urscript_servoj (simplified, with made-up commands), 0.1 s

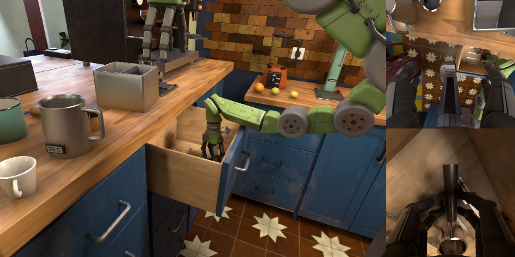R joints 17 11 46 37 140 122 -16, 542 -327 21, -7 7 -99, -73 68 10, 19, tips 18 -17 146, 18 19 146, -18 18 146, -18 -17 146. L joints -19 111 0 7 106 163 -145, 642 9 527, 0 0 -100, 0 -100 0, 126, tips 18 74 147, 18 -74 147, -18 -74 147, -18 74 147. Torso joints 741. Camera 453 549 618, 19 -87 -46, -97 -24 6
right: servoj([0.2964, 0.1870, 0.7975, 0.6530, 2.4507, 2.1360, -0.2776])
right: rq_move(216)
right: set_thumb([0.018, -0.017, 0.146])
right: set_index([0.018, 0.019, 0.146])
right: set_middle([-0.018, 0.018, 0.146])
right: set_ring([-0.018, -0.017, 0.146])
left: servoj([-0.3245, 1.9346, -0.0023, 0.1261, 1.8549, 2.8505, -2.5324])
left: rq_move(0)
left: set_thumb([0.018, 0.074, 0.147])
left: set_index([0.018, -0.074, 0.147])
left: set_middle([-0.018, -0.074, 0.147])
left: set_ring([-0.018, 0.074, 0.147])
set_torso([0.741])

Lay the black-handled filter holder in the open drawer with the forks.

right: servoj([0.2955, 0.1916, 0.7929, 0.6499, 2.4523, 2.1346, -0.2761])
right: rq_move(246)
right: set_thumb([0.018, -0.004, 0.141])
right: set_index([0.018, -0.002, 0.138])
right: set_middle([-0.018, -0.001, 0.139])
right: set_ring([-0.018, 0.002, 0.139])
